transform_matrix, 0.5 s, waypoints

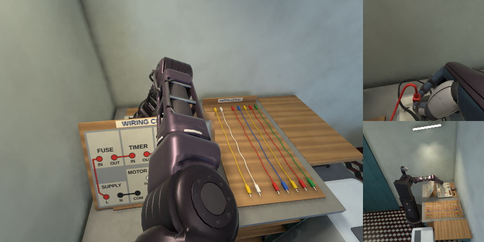R 389 -493 63, 13 60 -79, 96 -26 -4, 1, tips 12 29 104, 15 47 105, 6 38 53, -9 36 47, -18 35 43. Base. Head -80 42. Camera 64 -85 604, 13 -73 -67, -98 -17 0
matrix: 0.229 0.965 0.129 0.389 0.759 -0.260 0.598 -0.493 0.610 -0.039 -0.791 0.063; gripper: 0.001; thumb: 0.012 0.029 0.104; index: 0.015 0.047 0.105; middle: 0.006 0.038 0.053; ring: -0.009 0.036 0.047; little: -0.018 0.035 0.043
base: 0.000 0.000 0.000
head: -1.396 0.734

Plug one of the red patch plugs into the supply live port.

matrix: 0.231 0.965 0.127 0.387 0.759 -0.260 0.597 -0.492 0.608 -0.041 -0.792 0.051; gripper: 0.000; thumb: 0.016 0.057 0.091; index: 0.018 0.020 0.090
